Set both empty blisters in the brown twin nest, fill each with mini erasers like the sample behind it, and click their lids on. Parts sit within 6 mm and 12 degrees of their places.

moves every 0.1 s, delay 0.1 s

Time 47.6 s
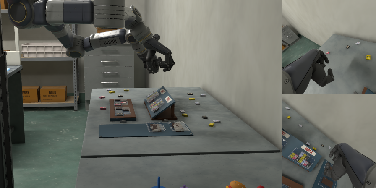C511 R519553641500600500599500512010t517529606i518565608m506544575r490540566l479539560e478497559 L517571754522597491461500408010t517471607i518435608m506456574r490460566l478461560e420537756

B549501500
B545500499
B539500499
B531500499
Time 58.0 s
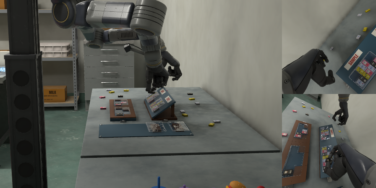C511 R505575653487599501535504594004t518533606i519559608m507544565r490542558l478541552e504501552 L532575726490599498402490517016t517475607i517431608m506456574r490460566l479461560e440528767

R449525504505474504500e503518508 L548524523504467495500
R461526503505478503500e503519509 L540527519503470495500
R474524502504484502500 L529528514502474496500
R484518501502489501500 L518523509502481497500
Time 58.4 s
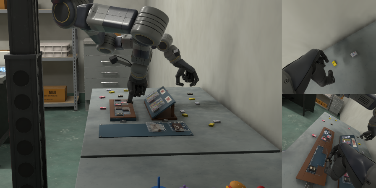C511 R485586654481598502500498600004t518533606i519559608m507544565r490542558l478541552e505507555 L553585736497600498405497469016t517475607i517431608m506456574r490460566l479461560e454533761

R491512500501493501500 L509517505502488498500
R495506499 L503510502501494499500
L500504500
hold
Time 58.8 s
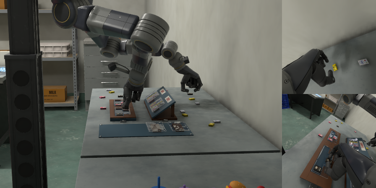C511 R482591654480598502491497600004t518533606i519559608m507544565r490542558l478541552e505512557 L557591738500600499411500454016t517475607i517431608m506456574r490460566l479461560e459538756

R500499500
R500500500 L499500499
R499505500500502500500 L500504497500503500500
R499509500499504500500 L501509495500506499500
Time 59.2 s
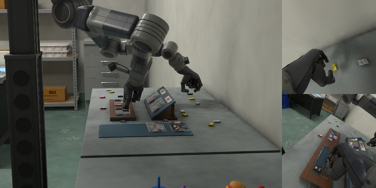C511 R482591654480598502492497600004t518533606i519559608m507544565r490542558l478541552e505512557 L557592738500600500411500455016t517475607i517431608m506456574r490460566l479461560e459538756

R499507500e502501504 L502511495501506499500
R499503500 L501511497501505500500
R500501499501500499500 L500510498
R501501499500500497500 L499508499500501500500
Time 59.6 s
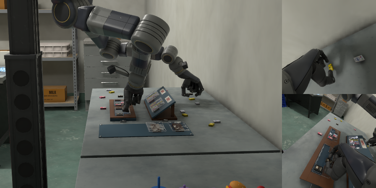C511 R482594655480598502495497600004t518533606i519559608m507544565r490542558l478541552e505513558 L558597736500600500407500463016t517475607i517431608m506456574r490460566l479461560e459539755

R499502498499500491500e499503499 L499504499
R497502498498500486500t500503499i500496498e489521493 L500502499t500497500i500503500
R497501499499500490500t500501499i500498499 Lt500495500i500505500
R500500499500500495500t500499500i500501500 Li500505500
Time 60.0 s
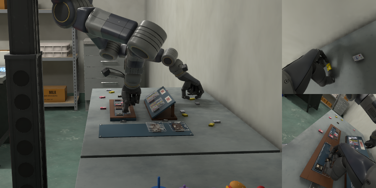C511 R482594654494600500495499600004t518533607i518559608m507544565r490542558l478541552e503517556 L558599736500600500407500463015t517474607i517432608m506456574r490460566l479461560e459540754

Rt500498500i500502500 Li500505500
Rt500496501i500504500 Lt500499500i500502500
Rt500497500i500506500m500500503r500500502l500500502 Lt500501499i500503499m500500499l500500499
Ri499504500m500500506r500500504 Lt501498498i501504497m500500497r500500497l501500497
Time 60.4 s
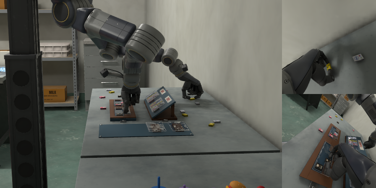C511 R483595654496600500495500600008t518530607i518562608m507544565r490542558l478541552e501519555 L558599736500600500407500463010t517472607i517436609m506456574r490460566l479461560e459540754

Rm500500506r500499503l501498504
R499499500t499500500m500500506l500499503 L499499500t501495498i501505498m500500497
R499496500r500500502 L499495500m500500497r500500497l500500497
R499492499t499498500i500502500r500500502l500500502 L498489499t500497499m500500497
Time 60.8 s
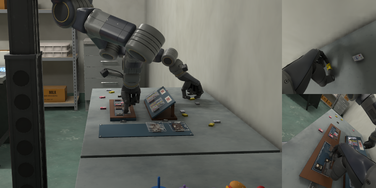C511 R483594654496600500494500600010t518529606i517565608m507544572r490541561l478540556e502519555 L558599736500600500407500463010t518472607i518436608m506456571r491460563l479461557e459540754

R504486498500504500500t500496500i500504500m500500501 L495482495500501500500m500500497r500500497e500492506
R510481496499508500500t500496500r500500502l500500502 L490477490499502501500m500500497r499499497l500499498e498491508
R519477494499512500500r500500502 L481473481499502502500e495494507
R529474491500516499500m500500501l500500501 L473470473500503502500t499496498m500500497e494495507
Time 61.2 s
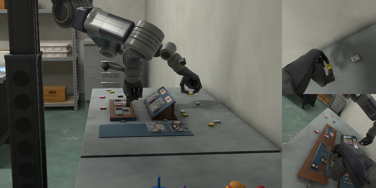C511 R486588653496600500503501600016t517525606i517569608m507544574r490541564l478540558e501517553 L555591733499600500406499465010t518472607i518436608m506456567r490460559l479460554e458537756

R537474488500518499500r500499502l501499501 L466470465500504502500e493496506
R544477487499520499500l501499501 L460473459500504503500m500499498r500499499l500499499e495498503
R548481486499521499500 L457478456499505503500e498501500
R550486485499522499500 L456484455499505503500e501503498
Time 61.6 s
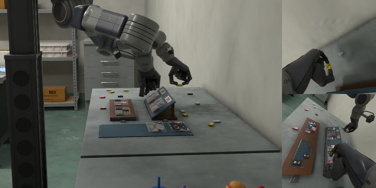C511 R504577648497600500531501595016t517525606i517569608m507544574r490540566l479539559e498511546 L539578717496600500405497470010t517472607i518436608m506456565r490459558l478459553e455536759

R551491485499522499500 L455489454499504503500e505505494
R552495485500521499500 L454492453499504503500e509508490
R552499485500521499500 L453497452499505503500e512510487
R552503485499521499500 L454501452500505503500e517512482
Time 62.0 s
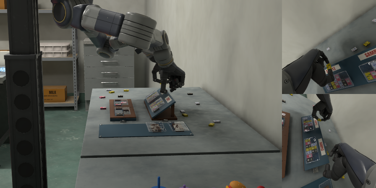C511 R528573641498600500561501579016t517525606i517569608m507544574r490540566l479539559e496510544 L520574697493600499403493477011t517472607i518436608m506455564r490458558l478459552e456538757

R551507485500521499500 L454505453500505503500e519515477
R550510485500521498500 L454509453499505503500e519518473
R548515486499521498500 L455514454499504503500e518519469
R546521487499521499500 L457519456499504503500
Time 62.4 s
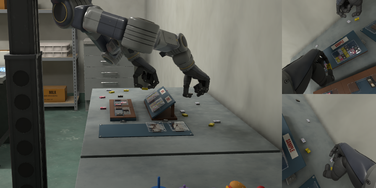C511 R551577635499600500583501555016t517525606i517569608m507544575r490540566l479539559e498513547 L500577676489599499402489484011t517472607i518436608m506455564r490458558l478459552e464545747

R539524489500519499500 L463523463499504503500
R530525491500516498500 L470525471499504503500
R520521495500512498500 L478522480
R511516498500508499500 L486517487499502501500
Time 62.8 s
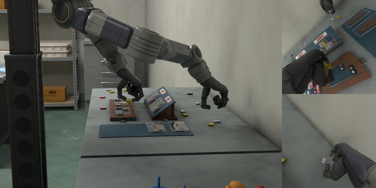C511 R568588630499600500595501530016t517525606i517569608m507544575r490540566l479539559e501520555 L485587660485599498402485490011t517472607i518436608m506455564r490458558l478459552e467553734

R505509499499505499500 L494510494
hold
hold
hold
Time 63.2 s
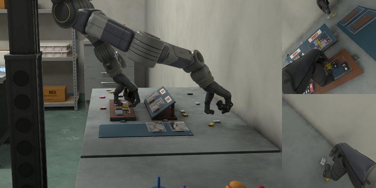C511 R570591629500600500597500524016t517525606i517569608m507544575r490540566l479539559e502523558 L482591658484599498402484491011t517472607i518436608m506455564r490458558l478459552e466555732

hold
hold
R498499501 L499500501
R498499502
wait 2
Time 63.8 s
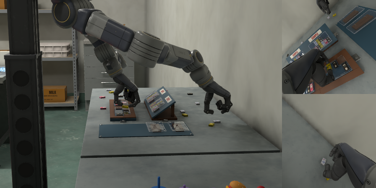C511 R570591630500600500597500524016t517525606i517569608m507544575r490540566l479539559e502524558 L482591658484599498402484491011t517472607i518436608m506455564r490458558l478459552e466555733

hold
R499504502500501500500e502500503 L499504499500499500500
R499509504500502500500e502503506 L499508499
R499511504500503500500e501506507 L499507499
R499512503e500507506 L500504500
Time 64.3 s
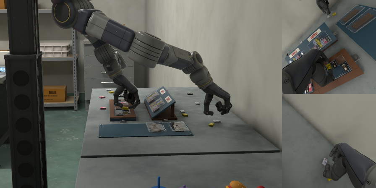C511 R570593631500600500597500523016t517525606i517569608m507544575r490540566l479539559e502524559 L482593658484599498402484490011t517472607i518436608m506455564r490458558l478459552e466555733

R499510502e500506505 L501502500500500499500
R499507501e500504503 L501501500500500497500
R499504500e500502502 L499501499499500490500
R499502500t500504500i500495500 L497501498498500485500t500497498i500504499r500499500
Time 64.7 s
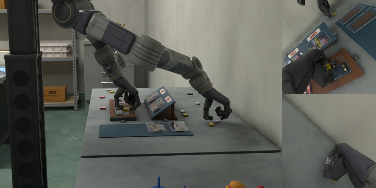C511 R570598632500600500598500521016t517525606i517569608m507544575r490540566l479539559e502527561 L483594658486599498401486490011t517472607i518436608m506455564r490458558l478459552e466555733

R499501500t500505500 L498501498498500490500t500499499i500501499r500499500
Ri500495500 Lt500501500i500499500r500501500
Rt500503500i500495500 L499500500t500503500i500498500r500501500
Rt500498499i500498499 Lt500504501i500496500
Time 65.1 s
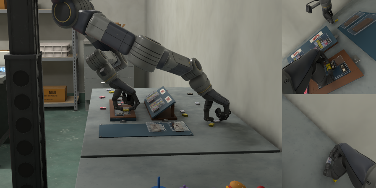C511 R570599632500600500598500521011t517528607i517565608m507544575r490540566l479539559e502527562 L483594657500600496400500490011t517472607i518436608m506455564r490458558l478459552e468553733

Rt500501499i501496498m500500498r500500498l500500499 Lt500503500i500495500m500501503r500500502l500500502
Rt500502498m500500497r500500497l500500497 Lm500501506r500502503l500500503
Rt501504499i501496499m500500497l501500497 Lm500501507r500501506l500501503
R499498500t500504498m500500497r500500497 L499499500m500500506l500500503
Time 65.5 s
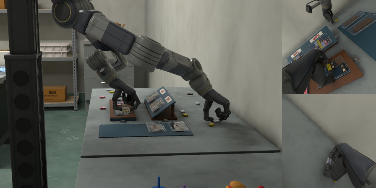C511 R570599632500600500598500521011t517528607i518563608m507544573r490540564l479539558e502527562 L483594657500600496400500490016t517475607i518431608m506456567r490459559l478459554e467553733

R499493500m500500497r500500497l501501498 L499496500m500500504l500500502
R499488500m500500497l500500498 L500492502t500496499i500504499m500500503r500500503l501501504
R496485502501494500500i501495497m500500497r500500497l500500498 L502488510500499500500t500497499i500503499m500500501r500500502
R491484503501487501500m500500497l500500498 L505487520501497500500t500497500i500503500m500500501r500500502
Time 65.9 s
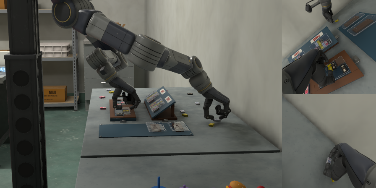C511 R570596631500600500598500521010t518529606i518564609m507544569r491540561l479540555e502526561 L483593657500600496400500490016t517475607i518431608m506456573r490460564l478460557e468553733

R486481505501481501500e499482485 L509486530501496500500t500499500i500501500e501480527
R482478506501477501500m500500497r499501499e498480484 L512485537500496500500t500497499i500503499m500500497r500499498l500500498
R478478507502475501500m500501498l500501499e497480484 L513485543500496500500t500501500i500501500m499500500r500499500l500501500
R475479508502473501500 L514486546501496500500t500499499i500503499m500500499r500500499l500500499
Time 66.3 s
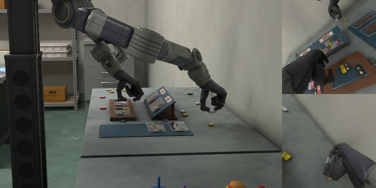C511 R564588633499600501588501547010t518529607i518564608m507544566r491540559l479540553e501519555 L487587669500600496401500485011t517472606i518434608m506456574r490460566l479461559e467545745

R474481509502473501500r500501499 L514488547501495500500t500501501i500499501m500500502r500500501l500500501
R473484509503474501500 L514489547500495500500t500499500
R472486509503474501500 L515491549500495500500r500500501e461453535
R470487510502472501500r500501499 L516492551501495500500e460452528
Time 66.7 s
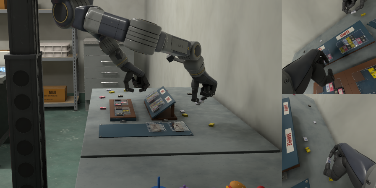C511 R553580637497600504563499578011t518529607i518564608m507545565r490541558l478541553e499514549 L494581690500600497402500478010t517471606i518435608m506457574r490459565l478461559e454528764

R467489511503469501500 L518492555501495500500e456454521
R463491513504467501500 L519493558501494500500e459457514
R459492514504464500500 L519494560500494500500e465460506
R456493515505462500500 L519496560500494500500e473463503
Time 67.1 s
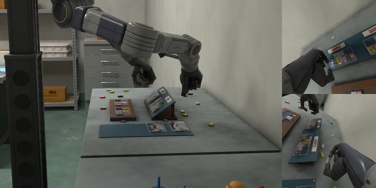C511 R538575642493600506521496598011t518529607i518564608m507545565r490542557l479541553e498517548 L502578715500600498405499470010t517471606i518434608m506457574r490460566l478461559e436507774

R455496515505461500500 L519498560501494500500e482472500
R455500515505461499500 L519499560501494499500e488477499
R455503515506461499500 L519501560500494499500e497481498
R455505515507460499500 L519503559501494500500e505485499
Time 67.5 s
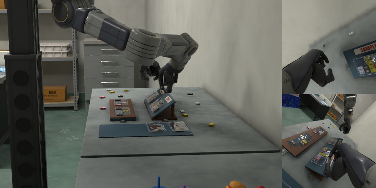C511 R519573649490599509463488592011t518529607i518564608m507545565r490542557l479541553e500522554 L510577742500600498408499461010t517471606i518434608m506457574r490460566l478461559e426493774

R456508515507461498500 L519506559501494500500e509491500
R456512514507462498500 L519509558501494500500e515496500
R457517513507461497500 L518513557501494500500e519500500
R461521513507462497500 L516516553501495499500e522505500
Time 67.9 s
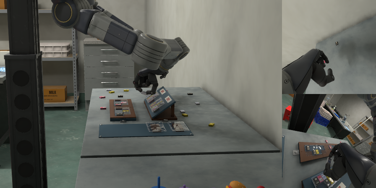C511 R499577656487598512417482553011t518529607i518564608m507545565r490542557l479541553e505527567 L519580769500600499412499453010t517471606i518434608m506457574r490460566l478461559e430488774

R468522510506467498500 L513517544501495499500e517515501
R474521507506472498500 L510517534501496500500e509527502
R482518504505480498500 L506516522501497500500e506525501
R490513502503487498500 L503512512e508514500
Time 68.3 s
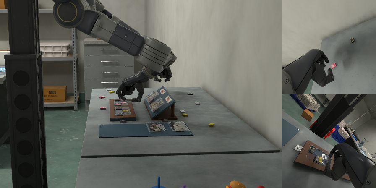C511 R484587661483598514402483503011t518529607i518564608m507545565r490542557l479541553e508530583 L525588790500600499415499447010t517471606i518434608m506457574r490460566l478461559e437493774

R496506500502493499500 L501506504e504507499
hold
L499499499500499500500
hold
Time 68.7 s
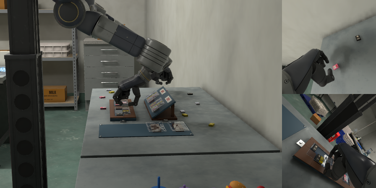C511 R482590662483597515402484490011t518529607i518564608m507545565r490542557l479541553e508531587 L527591794500600500416500446010t517471606i518434608m506457574r490460566l478461559e438497774

hold
hold
hold
R500500498 L499498497
hold
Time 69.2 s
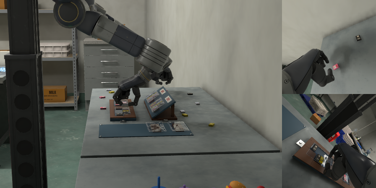C511 R482590662483597515402484490011t518529607i518564608m507545565r490542557l479541553e508531587 L527592794500600500416500445010t517471606i518434608m506457574r490460566l478461559e438497774

hold
Rt501503499
hold
R499502499500501500500 L500501498
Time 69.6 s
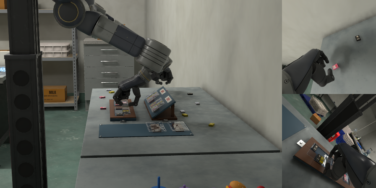C511 R482590662483597515402484490011t518529607i518564608m507545565r490542557l479541553e508531587 L526591793500600500416500445010t517471606i518434608m506457574r490460566l478461559e438497774

R499507499499503500500 L502503496
R499508498499503501500 L503506494
R499505498 L503508493
R500502499 L502509494
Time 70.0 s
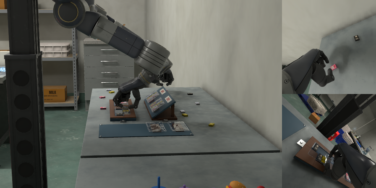C511 R482593662482597515402483494011t519528607i518564608m507545565r490542557l479541553e507532586 L528594792500600500416500445010t517471606i518434608m506457574r490460566l478461559e439499774

R501501499500500498500 L501508496
R500500498500500493500 L500507498
R498501497500500487500 L500506499
R498502498496500487500 L499505499
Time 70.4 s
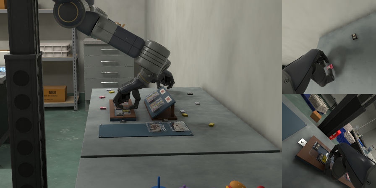C511 R482594661490598515401490494011t518528607i518564608m507545565r490542557l479541553e507532586 L528598791500600500416500445010t517471606i518434608m506457574r490460566l478461559e440503774

R499502500487500492500
R499501502486500497500t500502499i500497499 L499501499t500495501i500505500
Rt501500500i500499500
R500500499498500500500t500498500i500502500 L500499499t500496500i500505500
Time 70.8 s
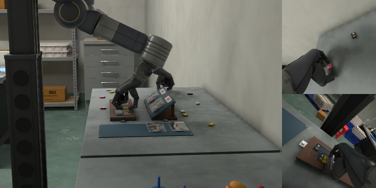C511 R482594661500600500400500494011t518528607i518564608m507545565r490542557l479541553e510528592 L528599791500600500416500445007t517469607i518436608m506457574r490460566l478461559e441504773

Rt500496501i500503500e502496502 Li501506500
Rt499495500i500504499 Lt500503499i500501499
Rt499497500i499504500m500499503r500500502l500500502 Lt501500499i501503498m500500498r500500498l501500499
R498499500t499499499m500499506r500497503l500499504 Lt501498498m500500497r500500497l501500497
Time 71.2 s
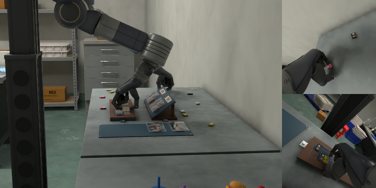C511 R482595661500600499400500494017t518524607i518567608m507545565r490542557l479541553e511527593 L529599791500600500416500445004t517468606i518440608m506457574r490460566l478461559e441504773

Rt499501499i499501500m500500506r500499506l500499503 Lt501496499i501504499m500500497
R499497499m500500506r500500504 L499496499t500497499i500504499m500500497r500500497
R499493499r500500504l500500502 L499490499m500500497r500500497l500500498e501492501
R501490498501501500500m500500503r500500502 L497484494500502500500t500496499i501505498m500500497l500500498e498486501
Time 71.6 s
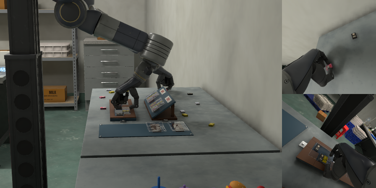C511 R482594661500600499400500494017t517525606i517569608m507544572r490541563l478540556e511527593 L529598791500600500416500445003t518467606i518441608m506456570r490460563l479461556e441504773

R504490495500502500500r500500502e501494497 L494481486500507500500t500496498m500500497r500500497l500499498e495481501
R508489493500504500500r500500502l500500502 L490478475501512501500
R512487491500506500500 L486476463500517502500m500500497r500499498l500499498
R516485489500507500500l501500501 L483474453499521502500
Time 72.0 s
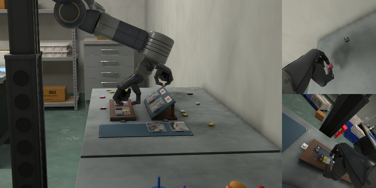C511 R485589659500600499400500498017t517525606i517569608m507544574r490540565l478540558e511525590 L526590783499600500410499457003t518467607i519441608m506456567r490460560l479460554e438496774

R519485487500508500500l501499501 L479478445499523502500e493465496
R521485486500508500500 L477482440499525503500m500499499r499499499l500499499e497467495
R521486486500508500500 L476486438499525503500e495479496
R522488486500508500500 L477489438498525503500e494490498
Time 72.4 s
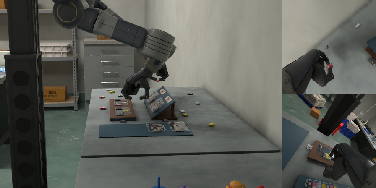C511 R494582654500600499401500510017t517525606i517569608m507544574r490540566l479539560e511522582 L517580759495600501400495492004t518467607i519441608m506456565r490458558l478459553e433481773

R522490486500508500500 L477492437498525503500e501492498
R523490485500508499500 L477495437498525503500e509491498
R523491484500508499500 L476497437498525503500e510500500
R523492484500508500500 L476499436497525503500e510512503
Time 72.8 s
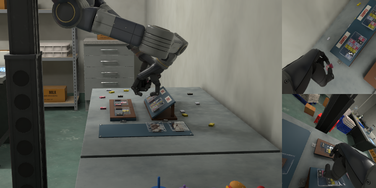C511 R505578648500600499403500523017t517525606i517569608m507544574r490540566l479539560e511519574 L507578732491600501405491530004t518467607i519441608m506455565r490458558l478459552e433477772

R523492485500509500500 L477500437497525503500e518513503
R523493486500508500500 L477502438497525502500e529512500
R524495485500508500500 L477504438497524502500e538514497
R524496484500508500500 L477505438496524503500
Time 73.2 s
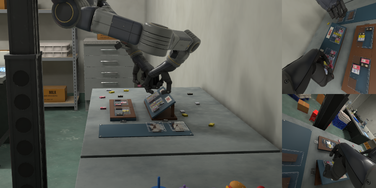C511 R515575641499600500406500535017t517525606i517569608m507544574r490540566l479539560e509517569 L496578704488599501424490564004t518467607i519441608m506455565r490458558l478459552e440482772

R524497484500508499500e498495492 L477506439496524503500
R523498484500508499500e498495493 L477508441497523503500
R523500484500508500500e498497495 L478510444497522503500
R523503485500508500500e499499498 L480511447496521502500
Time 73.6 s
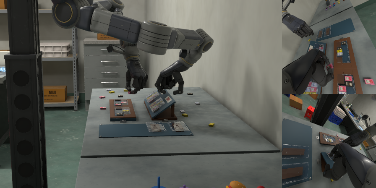C511 R527574635500600500412500547017t517525606i517569608m507544574r490540566l479539560e508515565 L487581677484599502452491587004t518467607i519441608m506455565r490458558l478459552e462492768

R523506485500508499500 L481512450496520502500
R520508487500508499500 L482512456497518502500
R517509489500507500500 L485512463497515502500
R512509492500505500500 L489511472497511501500
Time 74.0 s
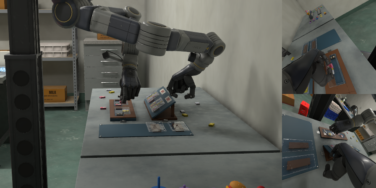C511 R537577628500600500418500558017t517525606i517569608m507544574r490540566l479539560e507516564 L479587656481598502480494598004t518467607i519441608m506455565r490458558l478459552e482504754

R506507495500503499500 L492509482498508500500e515509481
R503504498500502499500 L495505490499505500500
hold
R499500500 L499500499499500500500
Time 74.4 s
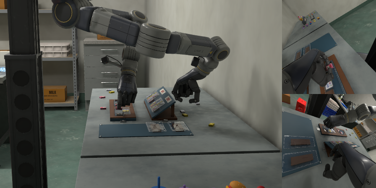C511 R540580626500600500421500561017t517525606i517569608m507544574r490540566l479539560e507518564 L476590649480598502491496600004t518467607i519441608m506455565r490458558l478459552e490508745

hold
hold
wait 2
R498499501 L498500501
hold
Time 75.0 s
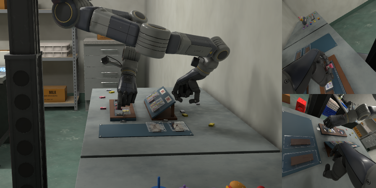C511 R540580626500600500421500561017t517525606i517569608m507544574r490540566l479539560e507518564 L476591649480598501491497600004t518467607i519441608m506455565r490458558l478459552e490509745

hold
hold
L500504502501497500500
L500509503501495500500
L499508502
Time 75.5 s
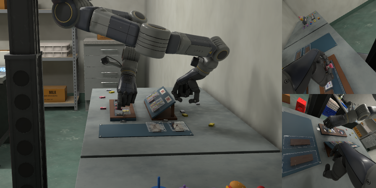C511 R540580627500600500421500561017t517525606i517569608m507544574r490540566l479539560e507518564 L476591650480598502489496599004t518467607i519441608m506455565r490458558l478459552e489509746

L499504500500499500500
L501501499500499499500
R499500500 L501500499500500497500
L499501499499500491500
